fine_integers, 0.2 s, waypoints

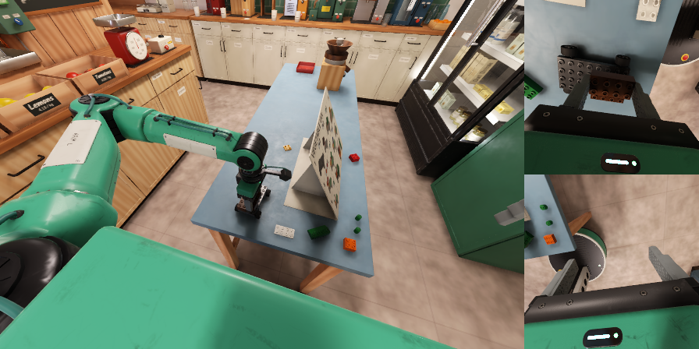R 402 -423 272, 0 0 -100, 0 -100 0, 110. L 415 141 82, 0 1 -100, -100 6 0, 62. Base. Head 17 50. Camera 128 22 572, 61 19 -76, 30 -95 0
40187,-42306,27199,-31402,2,41,11000,41526,14079,8154,-21452,22892,52,6232,0,0,0,3015,8683

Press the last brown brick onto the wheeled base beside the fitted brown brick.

40166,-42307,27203,-31411,1,22,11000,41491,14070,7294,-21468,22884,54,5132,-2,2,2,3008,8681
